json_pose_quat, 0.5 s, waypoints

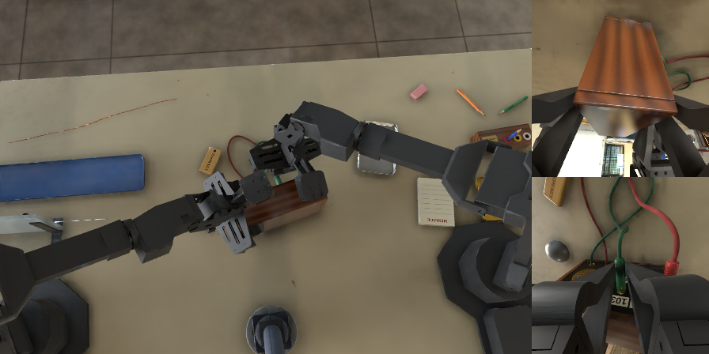R 306 -52 90, -12 22 -97, 23 -94 -25, 10. L 229 5 94, 14 -51 -85, 96 30 -2, 59. Camera 23 6 972, 30 -4 -95, -13 -99 0
{"right": {"position": [0.306, -0.052, 0.090], "rotation": [0.119, -0.984, -0.121, 0.049], "gripper": 0.010}, "left": {"position": [0.229, 0.005, 0.094], "rotation": [0.217, 0.568, 0.775, -0.172], "gripper": 0.059}}

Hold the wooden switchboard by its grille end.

{"right": {"position": [0.306, -0.053, 0.090], "rotation": [0.116, -0.985, -0.122, 0.048], "gripper": 0.025}, "left": {"position": [0.228, 0.007, 0.088], "rotation": [0.211, 0.571, 0.776, -0.166], "gripper": 0.066}}
